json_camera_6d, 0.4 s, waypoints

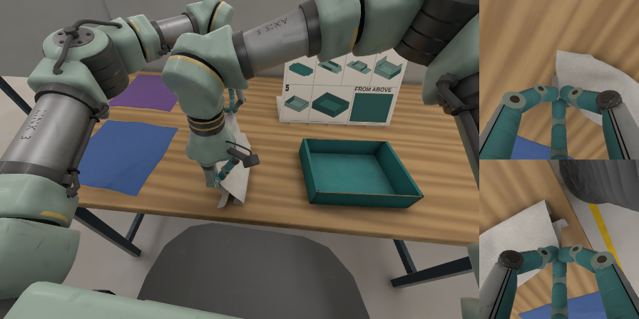R -51 41 435, 2 66 75, -91 32 -26, 0, tips 0 -9 144, 5 3 143, -6 4 143. L -25 -165 614, 13 66 74, 80 36 -47, 3, tips 0 10 144, 7 -4 144, -8 -5 144. Base. Head 9 49. Camera 1273, 0 -66 -75
{"right": {"position": [-0.051, 0.041, 0.435], "rotation": [0.414, 0.677, -0.608, -0.910, 0.324, -0.259], "gripper": 0.000, "thumb": [0.000, -0.009, 0.144], "index": [0.005, 0.003, 0.143], "middle": [-0.006, 0.004, 0.143]}, "left": {"position": [-0.025, -0.165, 0.614], "rotation": [0.579, -0.656, 0.484, 0.805, 0.365, -0.468], "gripper": 0.003, "thumb": [0.000, 0.010, 0.144], "index": [0.007, -0.004, 0.144], "middle": [-0.008, -0.005, 0.144]}, "base": [0.000, 0.000, 0.000], "head": [0.149, 0.849]}

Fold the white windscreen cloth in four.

{"right": {"position": [-0.080, 0.055, 0.456], "rotation": [0.414, 0.679, -0.606, -0.910, 0.332, -0.250], "gripper": 0.000, "thumb": [0.000, 0.002, 0.138], "index": [-0.007, -0.004, 0.134], "middle": [0.007, -0.004, 0.134]}, "left": {"position": [-0.055, -0.151, 0.636], "rotation": [0.571, -0.683, 0.455, 0.792, 0.313, -0.525], "gripper": 0.000, "thumb": [0.000, -0.001, 0.138], "index": [-0.006, 0.004, 0.134], "middle": [0.005, 0.003, 0.135]}, "base": [0.000, 0.000, 0.000], "head": [0.152, 0.850]}
